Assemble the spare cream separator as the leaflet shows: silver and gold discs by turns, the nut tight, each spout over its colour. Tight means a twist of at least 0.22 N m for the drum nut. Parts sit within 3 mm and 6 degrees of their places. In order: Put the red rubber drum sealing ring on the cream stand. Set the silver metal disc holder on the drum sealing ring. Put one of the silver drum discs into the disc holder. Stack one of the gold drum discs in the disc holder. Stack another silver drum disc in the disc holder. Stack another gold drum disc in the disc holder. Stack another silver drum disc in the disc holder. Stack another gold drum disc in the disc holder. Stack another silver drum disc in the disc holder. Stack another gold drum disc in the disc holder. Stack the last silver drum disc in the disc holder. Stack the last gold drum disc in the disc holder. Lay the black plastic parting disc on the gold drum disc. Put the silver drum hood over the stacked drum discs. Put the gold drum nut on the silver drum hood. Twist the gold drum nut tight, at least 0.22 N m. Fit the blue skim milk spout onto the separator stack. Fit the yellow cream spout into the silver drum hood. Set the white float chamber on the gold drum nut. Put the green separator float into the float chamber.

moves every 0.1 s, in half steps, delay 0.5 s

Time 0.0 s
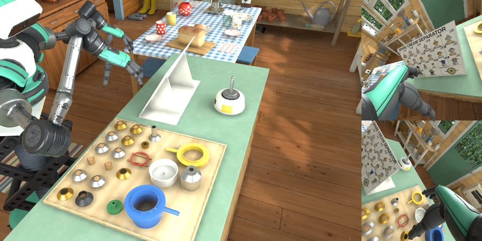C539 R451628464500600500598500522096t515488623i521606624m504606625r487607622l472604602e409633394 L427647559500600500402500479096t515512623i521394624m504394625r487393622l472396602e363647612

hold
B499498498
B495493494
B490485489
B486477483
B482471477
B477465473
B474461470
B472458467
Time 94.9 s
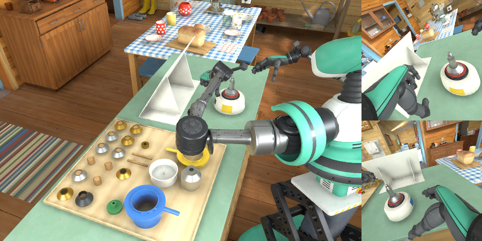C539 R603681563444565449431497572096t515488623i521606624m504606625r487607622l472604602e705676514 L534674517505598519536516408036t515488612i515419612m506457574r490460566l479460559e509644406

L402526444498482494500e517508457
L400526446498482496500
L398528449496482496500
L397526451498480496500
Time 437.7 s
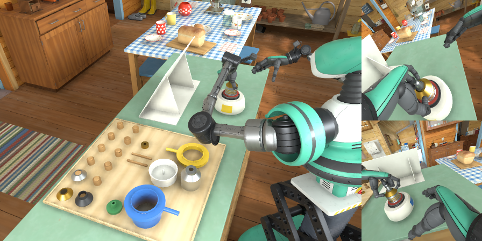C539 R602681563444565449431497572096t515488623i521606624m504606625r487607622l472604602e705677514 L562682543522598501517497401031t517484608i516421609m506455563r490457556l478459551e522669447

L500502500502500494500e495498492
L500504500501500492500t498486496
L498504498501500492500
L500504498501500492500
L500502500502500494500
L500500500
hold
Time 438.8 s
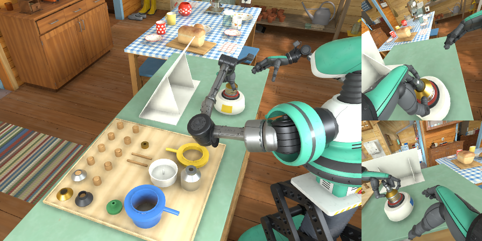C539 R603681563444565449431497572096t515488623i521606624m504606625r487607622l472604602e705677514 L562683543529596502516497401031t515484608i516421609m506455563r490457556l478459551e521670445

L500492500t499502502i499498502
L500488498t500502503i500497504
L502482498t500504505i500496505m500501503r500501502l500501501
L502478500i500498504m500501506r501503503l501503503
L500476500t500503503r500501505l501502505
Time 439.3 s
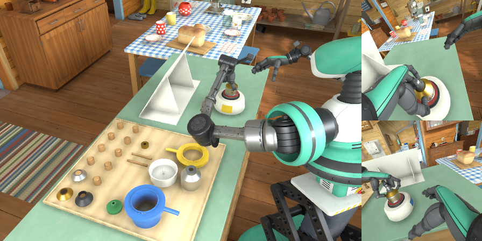C539 R603681563444565449431497572096t515488623i521606624m504606625r487607622l472604602e705677514 L562683543529596502516497401032t515484608i516421609m506455563r490457556l478459551e521670445

L500484500m500500506r500501504
Lm500500506r500499505
Lr500501505l500499503
hold
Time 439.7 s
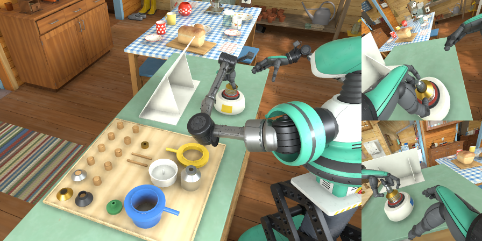C539 R602681563444565449431497572096t515488623i521606624m504606625r487607622l472604602e705677514 L562681543529596502516498401037t515488613i515417614m506456564r490458557l478459551e521669446

L500498500m500500501r500500502l500500502
Lr500500501l500500501e490478495
Ll500500501e479456487
Le479450485
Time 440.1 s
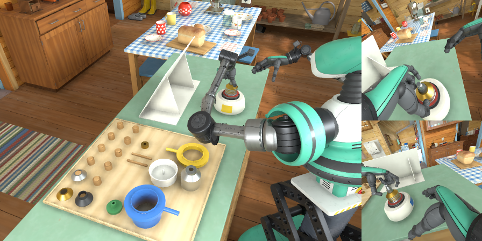C539 R603681563444565449431497572096t515488623i521606624m504606625r487607622l472604602e705677514 L562678543529596502516497401038t515490615i515417615m506457571r490459562l479461556e521668447

Le483452487
Ll501501501e485452487
Le487452489
Le491464491
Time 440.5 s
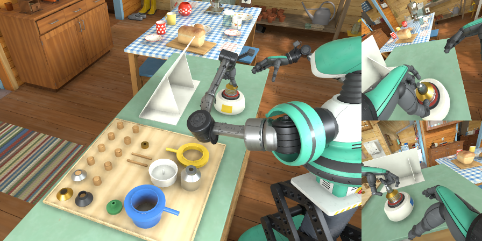C539 R603681563444565449431497572096t515488623i521606624m504606625r487607622l472604602e705677514 L562678543529596502516497401038t515490615i515417615m506457574r490460566l478460558e521666446

hold
hold
hold
L500480498t500497495i500503495
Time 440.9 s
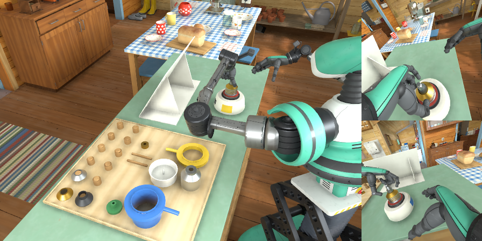C539 R603681563444565449431497572096t515488623i521606624m504606625r487607622l472604602e705677514 L562678543529596502516497401038t515490615i515417615m506457574r490460566l478460559e517656444

L498460496500498500500t501495493i501505493
L489446489500494500500t501495493i501504493
L476446474500490500500t501498499i500501500
L453470449498482502500t500497500i500503499m500500499r500500499l500500499
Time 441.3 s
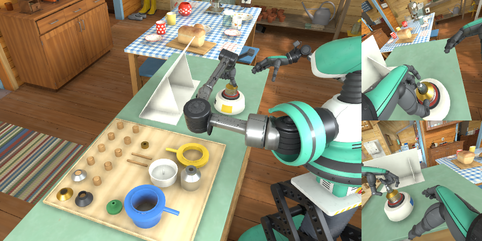C539 R603681563444565449431497572096t515488623i521606624m504606625r487607622l472604602e705677514 L562678543529596502516497401038t515490615i515417615m506457574r490460566l479461560e516651443

L433498428498474502500t500499499i500502499m500500501r499500500l500499500
L424516419498470502500t500498499i500502499m500499500r500500499
L422518417498470502500t501495498i501504498m500500498r500500498l500500498e479492401
L421518419496470502500t500500499i500500499m500500501r500500501l500501500e485490399
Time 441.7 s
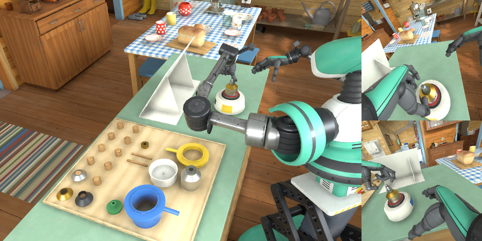C539 R603681563444565449431497572096t515488623i521606624m504606625r487607622l472604602e705677514 L561672543529596503518497402031t516485608i516421609m506457574r490460566l479461560e516649443

L419518421496470502500i500499500m500500501r500500501e494490402
L419518423496468502500
L419518423496468502500
L419518423496470502500
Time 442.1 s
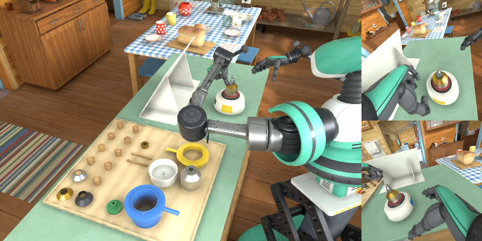C539 R602681563444565449431497572096t515488623i521606624m504606625r487607622l472604602e705677514 L547670528527596508537497407028t516483607i516424608m506456574r490460565l479460559e511648428

L417518425496470502500
L415516427496468502500
L413518428496468502500
L413518430496470502500
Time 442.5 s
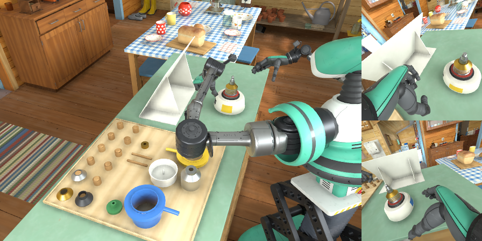C539 R603681563444565449431497572096t515488623i521606624m504606625r487607622l472604602e705677514 L530674512523597512557497418028t516483607i516424608m506456574r490460566l478461559e509646408

L413518430496470502500
L411518432496468502500e523492452
L411518432496468502500e520498465
L409518434496468502500
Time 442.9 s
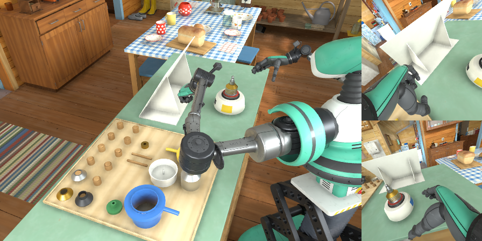C539 R603681563444565449431497572096t515488623i521606624m504606625r487607622l472604602e705677514 L512677497519597515574496433028t516483607i516424608m506456574r490460566l478461559e512644390

L410516436496468502500
L410518436496468500500
L408518438496468500500
L406518438496468500500
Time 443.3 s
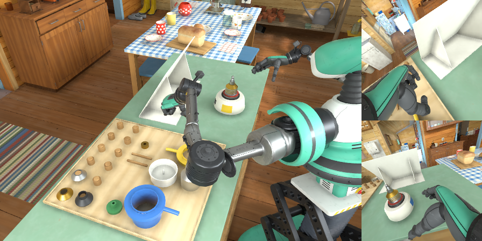C539 R603681563444565449431497572096t515488623i521606624m504606625r487607622l472604602e705677514 L494682483514598516587495451028t516483607i516424608m506456575r490460566l478461559e517641379

L406518440496470502500
L406518442496470502500
L404518444496468500500e487510519
L404518446496468500500e484514525
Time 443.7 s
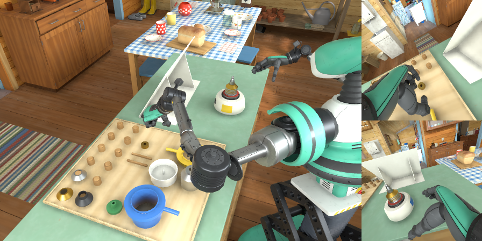C539 R603681563444565449431497572096t515488623i521606624m504606625r487607622l472604602e705677514 L477685472511598517595495469028t516483607i516424608m506456575r490460566l478461559e520640373

L402518446496468500500
L402518446496468500500
L402516448496468502500
L401516450496470502500
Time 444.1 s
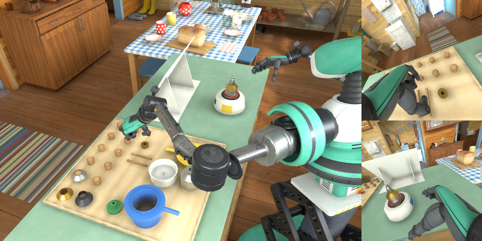C539 R603681563444565449431497572096t515488623i521606624m504606625r487607622l472604602e705677514 L455689458507598516600494493028t516483607i516424608m506456575r490460566l478461559e520639374

L401516452496470500500
L405516458498470500500
L415518463498474502500
L444520476498482502500
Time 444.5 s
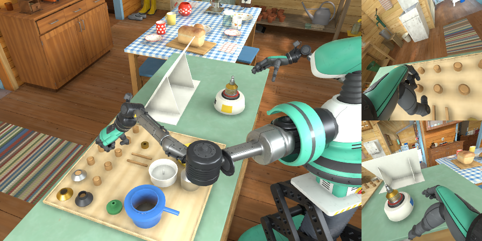C539 R602681563444565449431497572096t515488623i521606624m504606625r487607622l472604602e705677514 L434693447505599515598493516028t516483607i516424608m506456575r490460566l478461559e516642380

L473524490498490502500
L492516499
hold
hold
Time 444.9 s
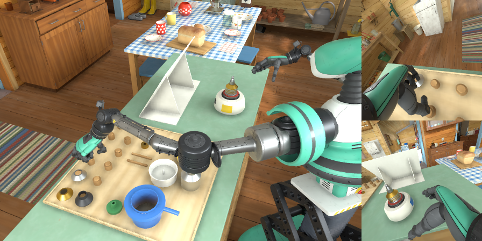C539 R602681563444565449431497572096t515488623i521606624m504606625r487607622l472604602e705677514 L414697437503599514593492536028t516483607i516424608m506456575r490460566l478461559e511646394

hold
hold
hold
R502500502 B500501500
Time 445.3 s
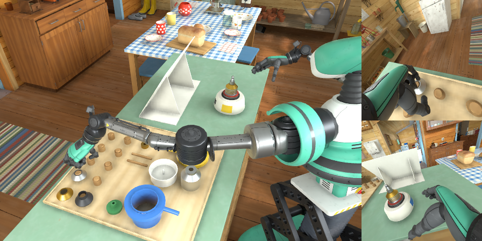C539 R603681563444565449431497572096t515488623i521606624m504606625r487607622l472604602e705677514 L409701435501599514590493542028t516483607i516424608m506456575r490460566l478461559e509649404

R502498506 B498502500
R505498512 B495504500
R505498516 B493506500
R509496519 B491508500
R508498524 B490509500
R510500525 B489509500
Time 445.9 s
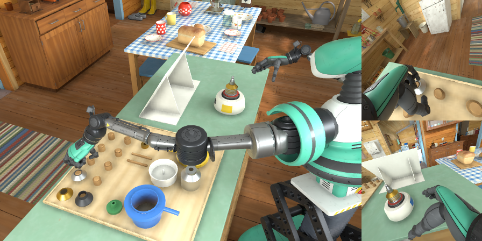C539 R603681563444565449431497572096t515488623i521606624m504606625r487607622l472604602e705677514 L409701435501599513590494542028t516483607i516424608m506456575r490460566l478461559e509649404

R510498525 B489509500
R510498525 B489509500
R510498523 B491509500
R507500520 B492507500
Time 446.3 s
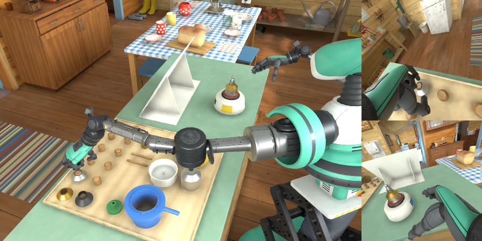C539 R602681563444565449431497572096t515488623i521606624m504606625r487607622l472604602e703676512 L407701432501599513590494542028t516483607i516424608m506456575r490460566l478461559e508649401

R505500514 B494505500
R505500508
hold
hold
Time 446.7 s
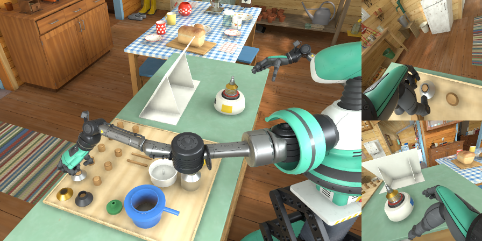C539 R602681563444565449431497572096t515488623i521606624m504606625r487607622l472604602e698675508 L405701426501599513590494542028t516483607i516424608m506456575r490460566l478461559e506649395

hold
hold
hold
hold
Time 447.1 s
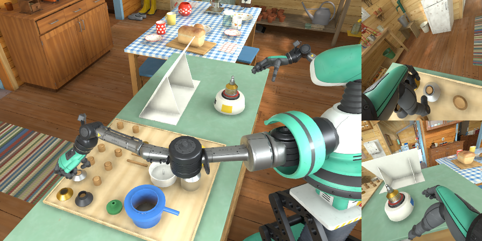C539 R602681562444565449431497572096t515488623i521606624m504606625r487607622l472604602e696674505 L404701423501599514590493542028t516483607i516424608m506456575r490460566l478461559e505649392

hold
Lt499505505i499495505
hold
hold
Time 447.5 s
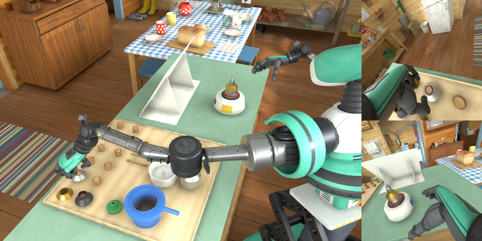C539 R602681563444565449431497572096t515488623i521606624m504606625r487607622l472604602e696674506 L404701423501599513590493542028t516483607i516424608m506456575r490460566l478461559e505649392

hold
L500506504
L501518514
L501530518
L501538514
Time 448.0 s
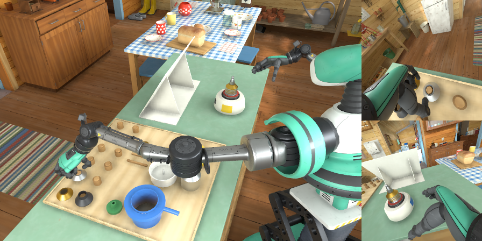C539 R603681563444565449431497572096t515488623i521606624m504606625r487607622l472604602e696674505 L404701423501599513590493542035t515488611i515419613m506456575r490460566l478461559e505649392

L501536508
L500528504
L500516500
L500508500
L500504500
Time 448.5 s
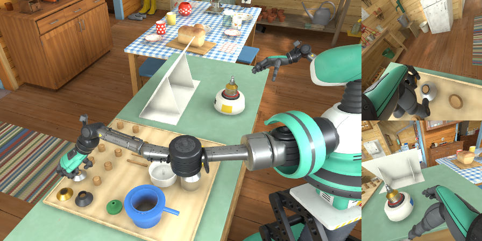C539 R603681563444565449431497572096t515488623i521606624m504606625r487607622l472604602e696674505 L404704426501599513590493542036t515488611i515418613m506456575r490460566l478461559e505650394

hold
Lm500501500
hold
Lm500501501
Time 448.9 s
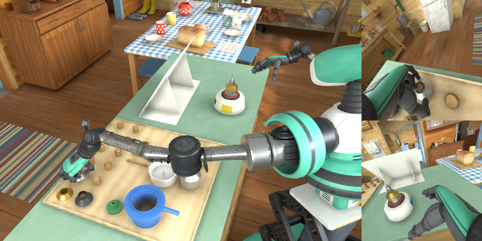C539 R603681563444565449431497572096t515488623i521606624m504606625r487607622l472604602e696674506 L404710427501599513590493542036t515488611i515418613m506456574r490460566l478461559e505652396

hold
hold
Lt501495495i501505495m500500501
hold
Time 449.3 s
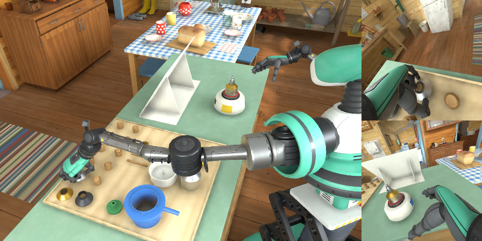C539 R603681563444565449431497572096t515488623i521606624m504606625r487607622l472604602e696674505 L404710427501599513590494542036t515488611i515418613m506456574r490460566l478461559e505653397

Lt501497497
Lt499497501i500502501m500499500
Lt499490501i501510500m500500498r500500497l501499498
Lt500482498i502517497m500500497
Lt501484498i502514497m500500497r500500497l501499497
Lt501483496i502514496m500500497r500500497
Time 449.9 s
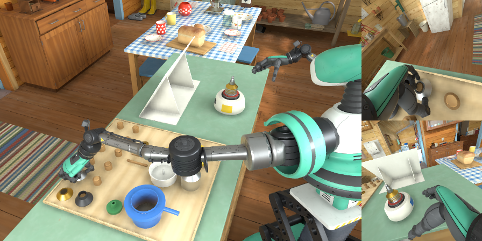C539 R603681563444565449431497572096t515488623i521606624m504606625r487607622l472604602e696674505 L404710427501599513590494542032t516486609i516421610m506457574r490460566l478461559e505653397

Lt501483495i502515495m500500497r500500497l500500498
Lt501482495i502516495m500500497r500500497l500500498
Lt502481495m500500497r500500497l500500498
hold
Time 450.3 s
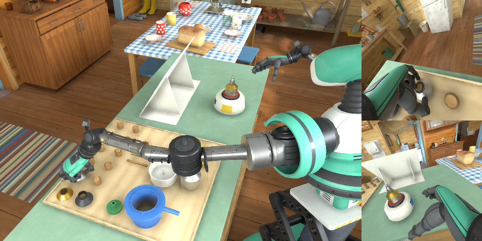C539 R603681563444565449431497572096t515488623i521606624m504606625r487607622l472604602e696674506 L404710427501599513590494542030t515485610i516423609m506457572r490460564l479461558e505653397

Lt502480494i503517495m500500497r500499498l500499498
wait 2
L500502500m500499498r500499498l500499498
hold
L500500500
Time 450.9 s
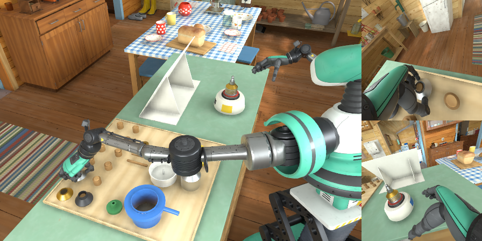C539 R603681563444565449431497572096t515488623i521606624m504606625r487607622l472604602e696674506 L404710427501599514590494542030t515485610i516423609m506457567r490460559l479460554e505653397

Lr499499499
L500498500
L500496500
L500494500
L500492500
